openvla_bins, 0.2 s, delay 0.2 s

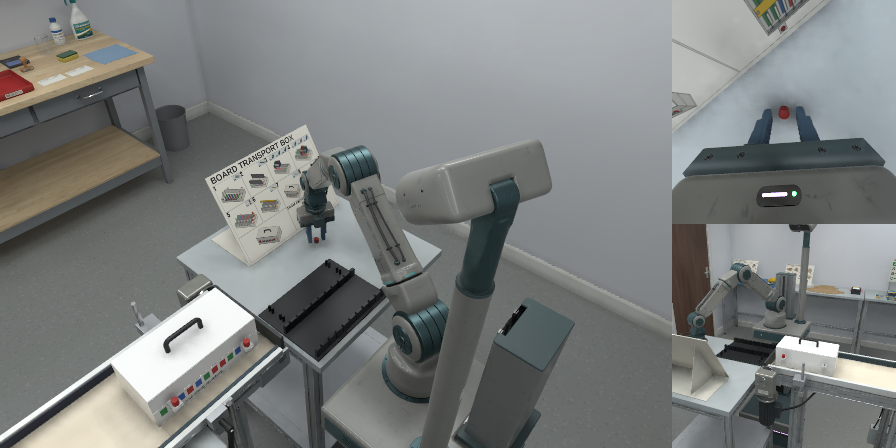R -63 43 1609, 0 76 65, 95 -21 24, 34. Base. Camera 1090, -1 -76 -65

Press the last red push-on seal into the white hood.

128 128 128 128 128 128 0 128 128 128
